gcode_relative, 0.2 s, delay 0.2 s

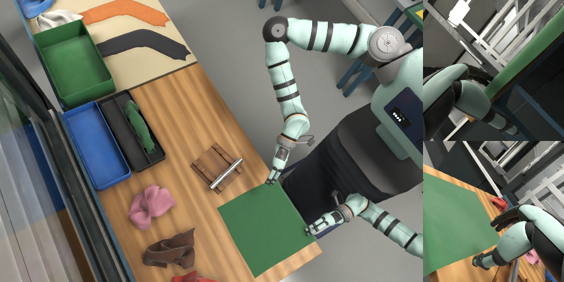R 423 -112 892, 24 17 -96, 79 53 29, 57, tips 13 5 105, 17 75 106, 4 75 105. L 366 107 773, 77 -1 -64, -64 1 -77, 80, tips 13 7 104, 18 -86 104, 4 -86 105. Base. Camera 854 40 1938, -27 -31 -91, -86 49 8

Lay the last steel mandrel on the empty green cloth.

T1 G91 G1 X12.7 Y-9.1 Z2.6 A-1.6 B2.0 C7.2 S49.0
T1 M100 (thumb) 0.0 3.3 0.1
T1 M100 (index) -0.1 -1.8 0.1
T1 M100 (middle) 0.0 -1.5 0.0
T2 G91 G1 X0.0 Y0.0 Z0.0 A0.0 B0.0 C0.0 S76.8
